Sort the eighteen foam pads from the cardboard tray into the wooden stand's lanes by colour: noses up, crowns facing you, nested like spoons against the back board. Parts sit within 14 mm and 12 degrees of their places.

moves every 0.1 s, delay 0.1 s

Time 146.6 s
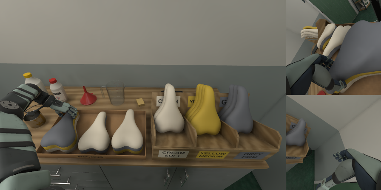C541 R633552280500600500574500567081t513490603i518589604m503590605r489590602e552507235 L396643367502600509400502502052t513494605i518429606m503431605r489430602e403571307 E523541

Lt500491500i500503500m500501500
Lt501483498i500508499m500504499
Lt501478497i500512499m500506499r500501500
Lm500507499r500504499
L501495498t501478496i500514498m500510498
L501488498
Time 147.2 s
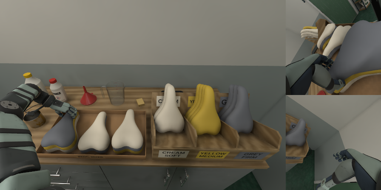C541 R633552279500600500574500567081t513490603i518589604m503590605r489590602e552507235 L396643367502600509400502502047t513490605i518431605m503432605r489434602e403571307 E523541

L502477498r500504500
L503465498502500500500
L510458498505500500500
L521457496508500500500
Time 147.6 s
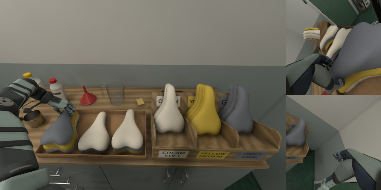C541 R633552279500600500574500567081t513490603i518589604m503590605r489590602e552507234 L396635367502599510400502502044t513489604i518432605m503434605r489436602e402565306 E523541

L532460494510500500500r500504499
L539464494510500500500
L543468495509500500500e483502477
L544473496508500500500e485519487
